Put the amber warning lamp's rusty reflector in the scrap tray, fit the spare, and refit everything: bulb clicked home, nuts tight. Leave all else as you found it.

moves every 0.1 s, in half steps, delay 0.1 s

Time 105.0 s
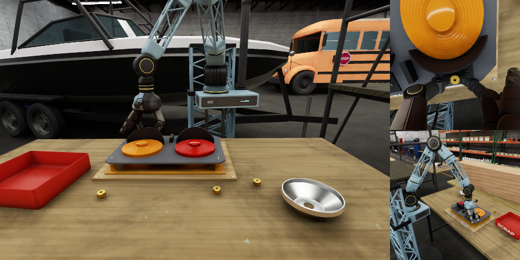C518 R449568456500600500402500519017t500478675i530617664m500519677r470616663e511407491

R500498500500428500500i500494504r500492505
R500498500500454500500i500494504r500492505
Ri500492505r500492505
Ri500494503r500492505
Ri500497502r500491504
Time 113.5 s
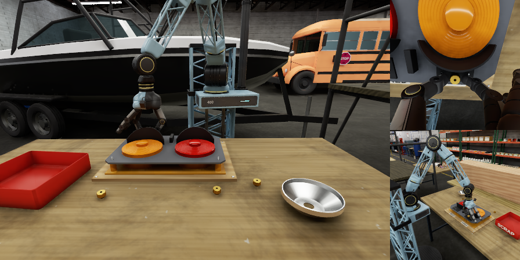C518 R449566456500600500400500503028t500474676i530624657m500525678r470622659e510406493

R499500498500532500500
R502500499500564500500
R502500499500576500500
R501500502500572500500
R500500500500546500500
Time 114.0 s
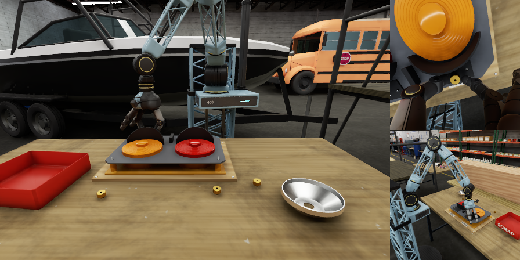C518 R449566456500600500411500545028t500473676i530624657m500525678r470622659e514408490

hold
R500500500
hold
Rt500502500m500499500r500503497
R500502500500498500500t500505500m500496500
R500502500500496500500
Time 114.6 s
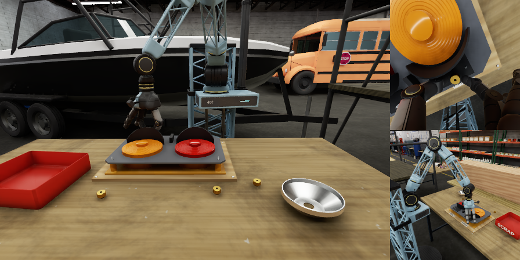C518 R449566456500600500418500557028t500473676i530624657m500525678r470622659e516409488

R500502500500496500500t500505500m500496500r500503497
R500500500500496500500t500501500m500499500
R500500500500494500500t500505498i500497502m500492497r500502498
R498500501500490500500t500510496i500493506m500484494r500498501
R498500501500464500500t500513495i500492506m500480492r500494504
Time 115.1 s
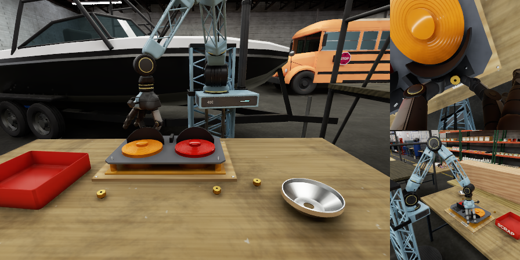C518 R449567456500600500416500554021t500477676i530624658m500522678r470621661e516409488

R500498500500436500500i500492506r500493505
R500498500500422500500t500513495i500492506r500495504
R500498500500420500500i500492505m500482493r500498501
R500496500500422500500i500492505
R500496500500426500500i500492505r500500499
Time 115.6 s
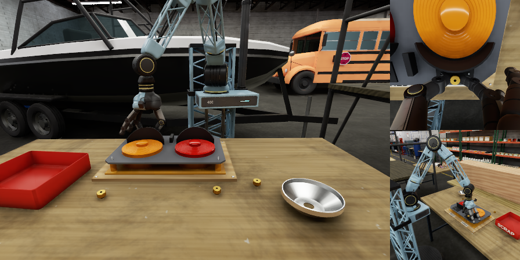C518 R449567456500600500400500501018t500478675i530612666m500520677r470608670e510407493

R500496500500454500500i500492505
R500494500500484500500i500492504
Ri500492504r500505497
Ri500493504
hold
